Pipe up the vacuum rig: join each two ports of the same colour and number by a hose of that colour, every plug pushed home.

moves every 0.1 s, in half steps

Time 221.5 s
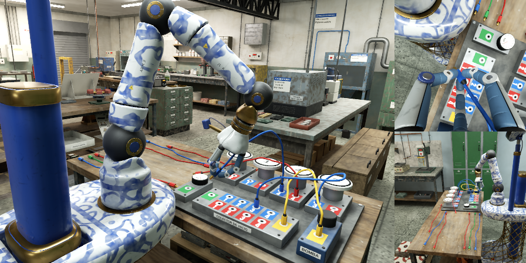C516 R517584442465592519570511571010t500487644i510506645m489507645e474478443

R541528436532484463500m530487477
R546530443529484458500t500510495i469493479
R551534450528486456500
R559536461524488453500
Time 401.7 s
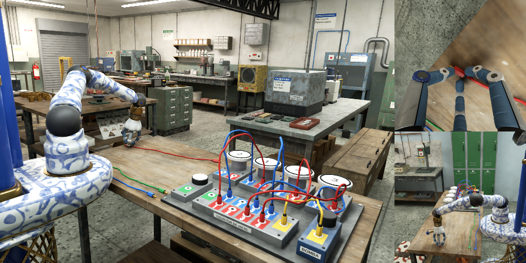C516 R411620620475596512587528459026t500478645i518510645m482510646e373526561

Rt500497502i503502501m497503501
R500498500t500501501
R500492500
R500482500t500501500
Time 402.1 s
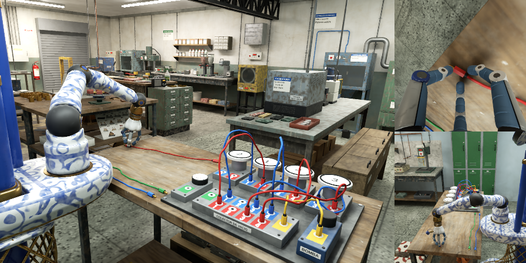C516 R411619620475596512587528459033t500476646i521512646m479513647e373526560

R500468498
R500462498
R500472500
hold
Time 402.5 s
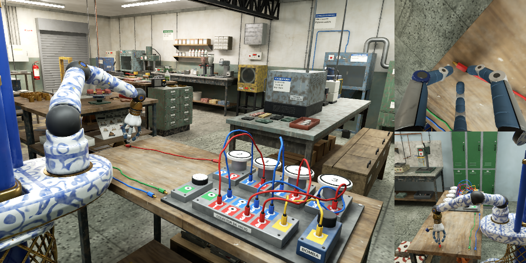C516 R411613619475596512587528459033t500476646i521512646m479513647e373522559

hold
hold
R507490497t500502500i498499500m502498500
R515476494500498500500t500506498i493496497m508495497
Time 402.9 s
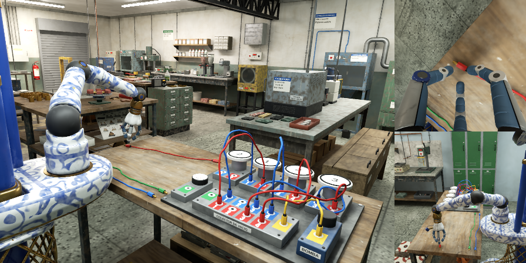C516 R412612619475596512587528459031t500477646i520512646m480512647e373522559

R534464487500490500500t500502500i499500500m502499500e516490499
R552458482500476498500t500506498i492496497m508496497
R560458479500462498500t500498501i502501501m498501501
R564460480501452496500i502501501
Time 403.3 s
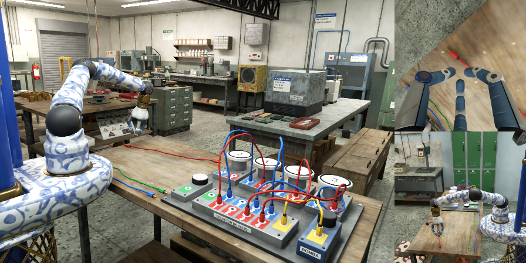C516 R422603615474596507594527477022t500480646i516509645m484509645e379519558

R562466480503448496500i504502502
R558472479503446496500
R556476481503446494500e538504502
R554480482503448494500e532508503
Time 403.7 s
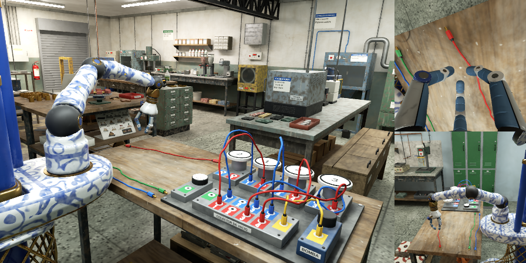C516 R435597611477597499596523516028t500478646i519511646m482511646e389519559

R550484482503448494500
R550486482503446494500
R549488484503446494500
R547492483503446494500
